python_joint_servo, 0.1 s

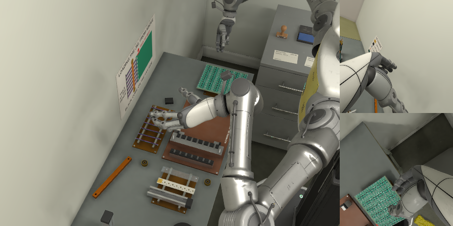R joints 30 82 -63 72 -55 63 -127, 490 -481 138, -18 86 -48, 22 -44 -87, 37, tips 14 24 134, 26 77 136, 6 77 135, -11 44 71. L joints 49 79 -10 144 -131 100 -25, 534 278 554, 84 -43 -33, -40 -90 16, 104, tips 9 10 133, 25 -112 135, 7 -113 135, -11 -113 131. Torso joints 819. Base. Camera 318 1043 1465, 17 -62 -77, -96 -28 1
right.servo_j([0.529, 1.439, -1.093, 1.255, -0.964, 1.100, -2.223])
right.gripper.move(0.037)
right.move_thumb(0.014, 0.024, 0.134)
right.move_index(0.026, 0.077, 0.136)
right.move_middle(0.006, 0.077, 0.135)
right.move_ring(-0.011, 0.044, 0.071)
left.servo_j([0.862, 1.382, -0.169, 2.506, -2.288, 1.740, -0.429])
left.gripper.move(0.104)
left.move_thumb(0.009, 0.010, 0.133)
left.move_index(0.025, -0.112, 0.135)
left.move_middle(0.007, -0.113, 0.135)
left.move_ring(-0.011, -0.113, 0.131)
torso.move(0.819)
base.move(0.000, 0.000, 0.000)

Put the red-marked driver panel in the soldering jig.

right.servo_j([0.527, 1.416, -1.114, 1.237, -1.005, 1.078, -2.191])
right.gripper.move(0.021)
right.move_thumb(0.015, 0.033, 0.134)
right.move_index(0.026, 0.071, 0.136)
right.move_middle(0.006, 0.066, 0.135)
